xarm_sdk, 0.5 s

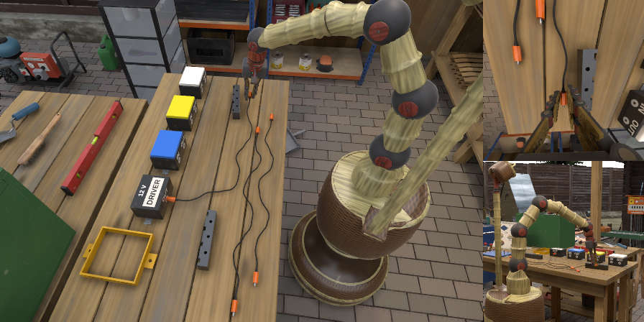R 614 -95 942, 17 -9 -98, 88 47 11, 14. Base. Camera 154 783 1776, 31 -52 -80, -88 -48 -2
arm.set_servo_cartesian([613.6, -95.4, 942.4, 173.5, 9.3, 116.9])
arm.set_gripper_position(92)
base.move(0.0, 0.0, 0.0)

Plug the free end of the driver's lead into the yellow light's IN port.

arm.set_servo_cartesian([625.8, -74.3, 1014.7, 159.6, 23.3, 125.7])
arm.set_gripper_position(1)
base.move(0.1, 0.0, 0.0)
